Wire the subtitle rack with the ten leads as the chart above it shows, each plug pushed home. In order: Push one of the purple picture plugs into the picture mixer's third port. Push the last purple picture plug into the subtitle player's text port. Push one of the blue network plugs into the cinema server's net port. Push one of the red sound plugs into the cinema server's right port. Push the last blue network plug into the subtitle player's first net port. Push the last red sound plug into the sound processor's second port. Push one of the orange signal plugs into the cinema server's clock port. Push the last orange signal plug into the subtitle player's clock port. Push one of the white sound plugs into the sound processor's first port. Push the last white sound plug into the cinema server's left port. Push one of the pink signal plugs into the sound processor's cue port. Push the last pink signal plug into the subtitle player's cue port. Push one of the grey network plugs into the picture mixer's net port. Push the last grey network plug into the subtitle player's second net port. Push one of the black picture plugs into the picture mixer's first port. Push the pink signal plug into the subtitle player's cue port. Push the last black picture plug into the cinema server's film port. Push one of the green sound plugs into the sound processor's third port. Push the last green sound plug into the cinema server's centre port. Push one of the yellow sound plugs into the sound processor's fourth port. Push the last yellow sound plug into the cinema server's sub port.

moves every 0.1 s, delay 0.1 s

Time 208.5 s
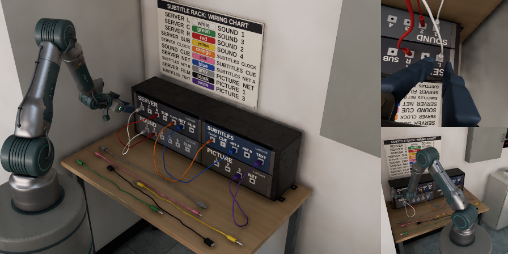C531 R430740688549555568426486565023e387620599

R529505447498518502500
R532508447498519502500
R534510448498519502500
R534510448498519502500
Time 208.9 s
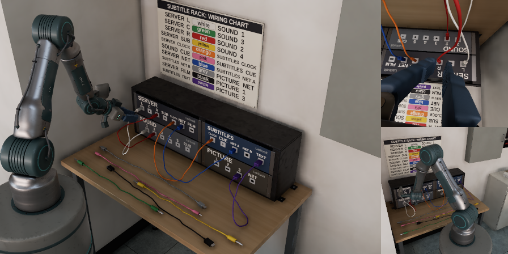C531 R441743667562558553443485581020e390617596

R535511449498520502500
R535511449498520502500
R535512449498519502500
R535512449499519502500
